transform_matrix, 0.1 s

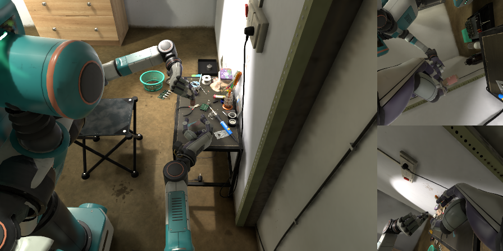R 493 278 635, -25 97 6, 96 26 -7, 40, tips 15 20 122, 24 75 123, 6 75 123, -9 31 78, -18 32 70. L 483 425 626, 82 -41 -39, 44 90 -1, 0, tips 15 -35 122, 16 -63 122, 7 -33 70, -8 -29 64, -17 -31 57. Camera 485 -317 1223, -2 70 -72, 100 2 0
right matrix: 0.083 0.964 -0.253 0.493 -0.037 0.257 0.966 0.278 0.996 -0.071 0.057 0.635; gripper: 0.040; thumb: 0.015 0.020 0.122; index: 0.024 0.075 0.123; middle: 0.006 0.075 0.123; ring: -0.009 0.031 0.078; little: -0.018 0.032 0.070
left matrix: -0.357 0.442 0.823 0.483 0.170 0.897 -0.408 0.425 -0.919 -0.006 -0.395 0.626; gripper: 0.000; thumb: 0.015 -0.035 0.122; index: 0.016 -0.063 0.122; middle: 0.007 -0.033 0.070; ring: -0.008 -0.029 0.064; little: -0.017 -0.031 0.057

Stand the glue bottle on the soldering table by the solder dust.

right matrix: 0.083 0.963 -0.258 0.466 -0.041 0.262 0.964 0.238 0.996 -0.069 0.061 0.647; gripper: 0.041; index: 0.023 0.074 0.122; little: -0.018 0.033 0.070
left matrix: -0.379 0.304 0.874 0.477 0.115 0.953 -0.281 0.418 -0.918 -0.006 -0.396 0.594; gripper: 0.001; thumb: 0.017 -0.051 0.116; index: 0.017 -0.052 0.120; ring: -0.008 -0.028 0.063; little: -0.016 -0.031 0.058
